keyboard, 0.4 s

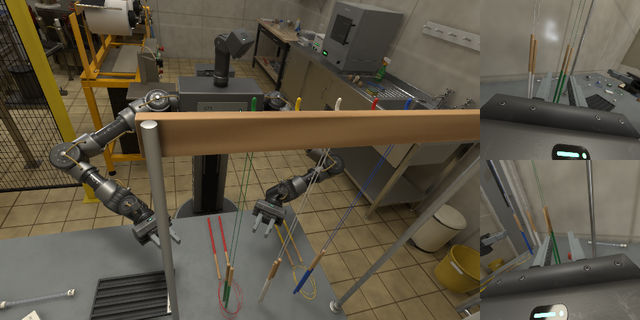R -124 672 393, 75 -10 -65, -65 0 -76, 30. L 151 672 461, -40 -10 -91, -91 0 41, 30. Base. Camera 922, 8 63 77, 99 -12 0

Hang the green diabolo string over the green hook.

R> a6 f3 w4 i2 j2 L> d4 f3 w5 i2 q1 l1
